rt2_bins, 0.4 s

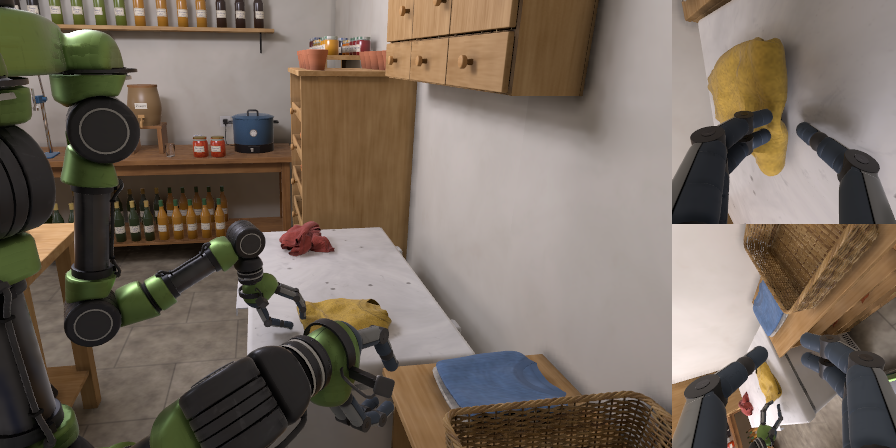R 511 -236 1100, 64 44 -63, -39 -52 -76, 34, tips 0 -26 146, 12 25 146, -12 25 147. L 431 310 887, 70 0 -71, -71 0 -70, 25, tips 0 22 145, 12 -20 147, -12 -21 147. Base. Camera 376 -730 1484, 14 94 -32, 99 -14 1

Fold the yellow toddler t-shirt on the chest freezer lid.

0 128 128 128 128 128 128 186 128 128 128 128 128 128 128 128 128 113 128 142 121 110 133 203 128 128 128 128 128 128 128 128 128 128 128 128
